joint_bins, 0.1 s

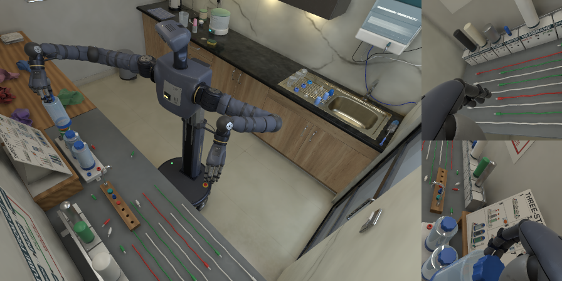R joints 89 70 -63 76 109 -87 -40, 540 -441 1266, 0 1 -100, 66 75 1, 38, tips 15 18 124, 23 69 125, 6 73 126, -10 43 56, -22 42 51. L joints 106 107 -85 137 74 -83 49, 360 429 1211, 0 0 -100, -94 -34 0, 96, tips 15 12 123, 21 -106 124, 4 -106 125, -13 -107 122, -28 -104 102. Torso joints 828. Base. Camera 915 702 2079, -60 -31 -74, -56 82 11

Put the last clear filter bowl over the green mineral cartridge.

123 130 128 126 129 131 122 62 128 128 128 128 128 128 128 128 128 128 128 128 128 128 128 128 128 128 128 128 128 128 255 128 128 128 128 128 128 128 128 128 128 128 128 128 128 128 128 128 128 128
